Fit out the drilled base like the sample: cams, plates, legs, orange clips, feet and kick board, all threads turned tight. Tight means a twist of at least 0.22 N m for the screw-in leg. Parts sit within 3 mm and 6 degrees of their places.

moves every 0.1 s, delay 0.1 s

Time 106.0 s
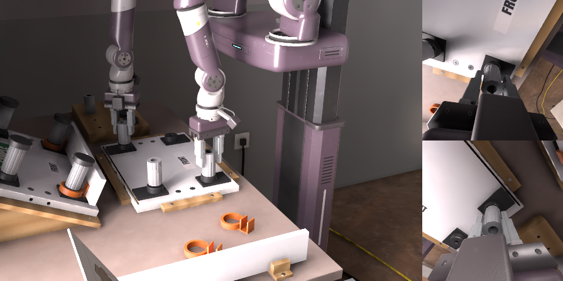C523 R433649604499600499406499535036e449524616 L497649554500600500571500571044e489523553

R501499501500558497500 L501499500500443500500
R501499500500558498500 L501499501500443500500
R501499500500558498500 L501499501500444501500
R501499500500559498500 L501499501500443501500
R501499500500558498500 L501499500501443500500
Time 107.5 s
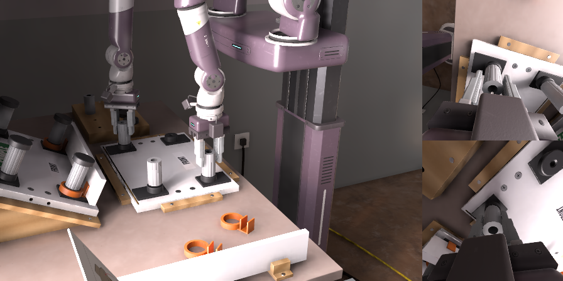C523 R433649604499600499594500467036e447524614 L498649554500600500425500434044e490522552

R501499500500512498509 L500499501500443501500
R500499500500470499500 L501500500499450501460
R500499500499447500500 L501500500500488500460
R501499500499442500500 L501499500500528500460
R501499500499442500500 L501499501500549500490
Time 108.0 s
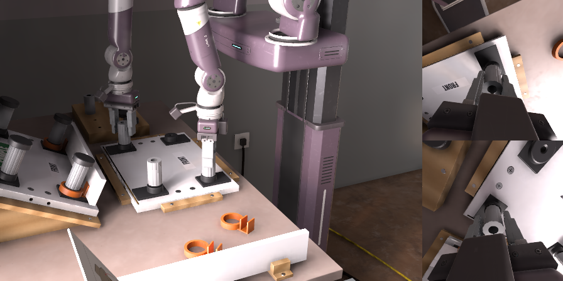C523 R433649604500600499599500487045e447524615 L497649554500600500477500403035e490522552

R501499500499442500500 L501499501500553500490
R501499501500442500500 L501499501500553500490
R501499501500442500500 L501499501500553500500
R501499501499442500500 L501499501500553500500
R501499501499443500500 L501499501500553500500
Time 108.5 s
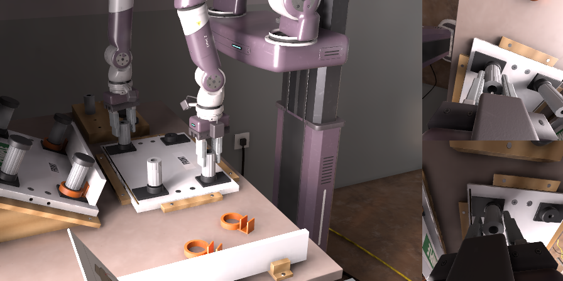C523 R433649604501600500561500579045e448524615 L497649554500600500407500462035e490522552

R500499501499443500500 L501499501500553500500
R501499500499442500500 L501499501499553500500
R501499500499442500500 L501499501499553500500
R501499501499442501500 L501499501500553500500
R501499501499442501500 L502499501500553499500
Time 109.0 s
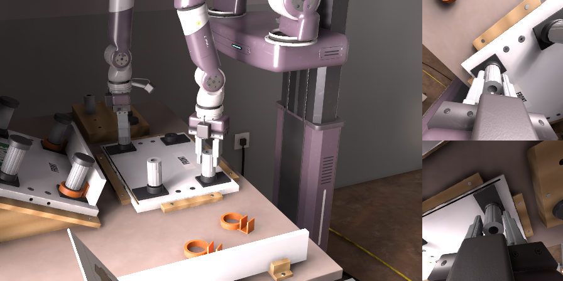C523 R433649604501600499463501593045e448525616 L497649554500600500416500554035e490522552

R501499501499443500500 L502499501500553499500
R501499501500443500500 L502499501499553499500
R501499500499442501500 L502499501499553499500
R501499500499442501500 L502499501499553500500
R501499501499446500500 L502499501499550500500
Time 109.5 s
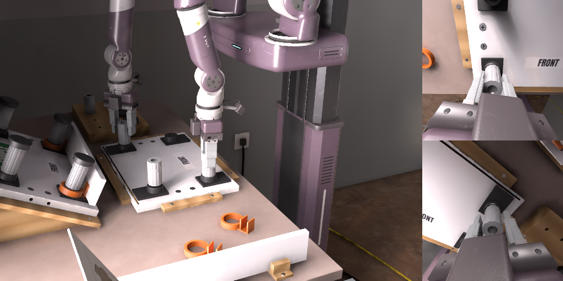C523 R433649604501600499401501515045e449525616 L497649554500600500494499600035e489523552

R501499501500465500500 L502499501499533500500
L501499500499515500500
R501499500
R500499500500500500500
L500499501500502500500
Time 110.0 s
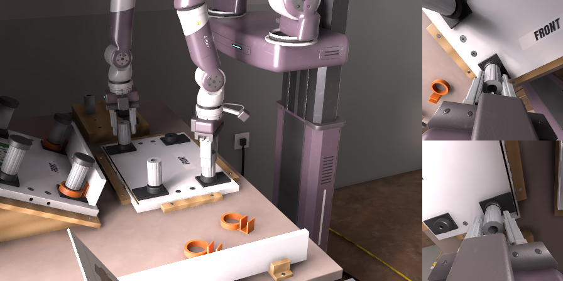C523 R433649604501600499403501474045e449525616 L498649554500600500531500595035e489523552

hold
hold
R501499501499477500500 L500499501500523500500
R501499501499458501500 L501499501500540500500
R501499501500466501500 L502499501500534500500
